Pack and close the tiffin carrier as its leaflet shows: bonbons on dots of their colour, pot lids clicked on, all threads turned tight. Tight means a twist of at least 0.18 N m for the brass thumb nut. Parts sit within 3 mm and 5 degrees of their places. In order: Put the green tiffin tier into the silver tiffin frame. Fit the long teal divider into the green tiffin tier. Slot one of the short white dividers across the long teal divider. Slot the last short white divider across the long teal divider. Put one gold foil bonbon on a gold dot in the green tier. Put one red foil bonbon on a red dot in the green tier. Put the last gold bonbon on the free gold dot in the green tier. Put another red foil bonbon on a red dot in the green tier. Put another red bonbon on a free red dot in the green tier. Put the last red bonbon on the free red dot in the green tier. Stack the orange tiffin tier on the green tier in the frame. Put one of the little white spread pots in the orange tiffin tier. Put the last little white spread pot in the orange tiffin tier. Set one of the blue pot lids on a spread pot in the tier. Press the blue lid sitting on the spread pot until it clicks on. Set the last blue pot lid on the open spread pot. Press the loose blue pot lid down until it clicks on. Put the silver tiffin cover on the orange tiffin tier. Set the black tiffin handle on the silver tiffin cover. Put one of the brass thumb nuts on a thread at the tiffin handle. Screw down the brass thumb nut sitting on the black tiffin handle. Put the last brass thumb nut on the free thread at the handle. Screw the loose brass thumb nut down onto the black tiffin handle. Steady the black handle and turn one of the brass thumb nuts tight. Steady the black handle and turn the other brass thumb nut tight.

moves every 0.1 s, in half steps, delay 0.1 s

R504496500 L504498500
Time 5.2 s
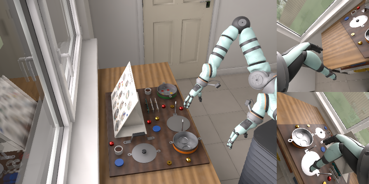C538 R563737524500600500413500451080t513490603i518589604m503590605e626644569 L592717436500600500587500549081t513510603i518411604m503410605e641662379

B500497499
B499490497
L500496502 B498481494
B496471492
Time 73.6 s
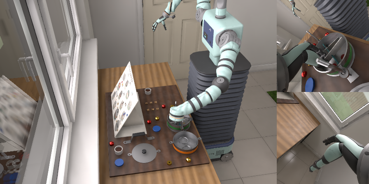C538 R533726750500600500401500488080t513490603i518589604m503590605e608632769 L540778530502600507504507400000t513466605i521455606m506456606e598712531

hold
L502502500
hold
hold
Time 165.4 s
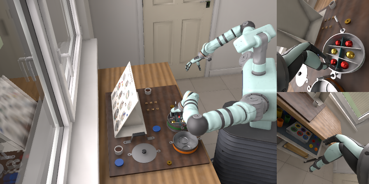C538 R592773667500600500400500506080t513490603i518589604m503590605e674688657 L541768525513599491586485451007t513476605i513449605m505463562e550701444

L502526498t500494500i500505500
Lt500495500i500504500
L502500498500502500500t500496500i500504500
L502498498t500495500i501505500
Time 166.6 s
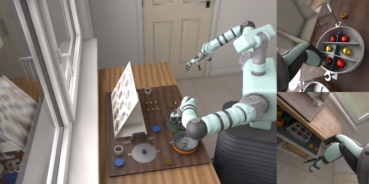C538 R592773667500600500400500506080t513490603i518589604m503590605e674688657 L541777524515598491585483450000t513466605i515458605m506463559e550707445

L500504500
Li500504499m500500499
L500500502i500505498
L500500502
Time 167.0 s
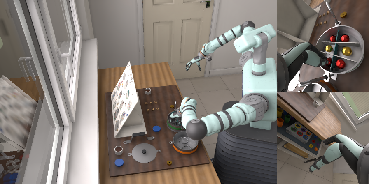C538 R592773667500600500400500506080t513490603i518589604m503590605e674688657 L541778525515598491585483450000t512467605i514458605m506463558e550708445

L500496502
L500488500
L500476498t501495499i500499500
L502466498m500500502
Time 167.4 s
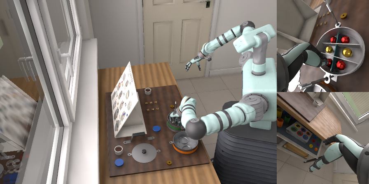C538 R591773668500600500400500506080t513490603i518589604m503590605e674688657 L541777525515598491585483450000t512468605i514460604m506463558e549707446

L502470498m500500503
L502484498
Lt501496499m500500502
Lm500500502
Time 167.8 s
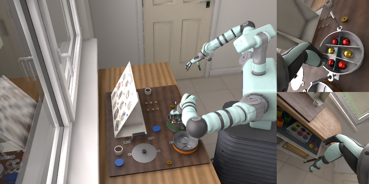C538 R592773668500600500400500506080t513490603i518589604m503590605e674688657 L541772525515598491585483450000t512468605i514459605m506463561e550704445

hold
hold
L502496498
Li500499500
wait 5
L502500496t500497499
L504510494
L507520489
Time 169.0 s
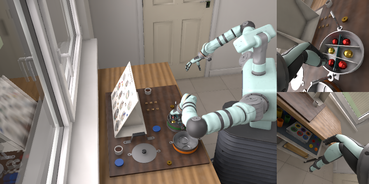C538 R592773668500600500400500506080t513490603i518589604m503590605e674688657 L541773525515598491585483450000t512468605i515459605m506463562e550704445

L505522492e500512498
L504518494t500496499e498508504
L502512498
L502506498
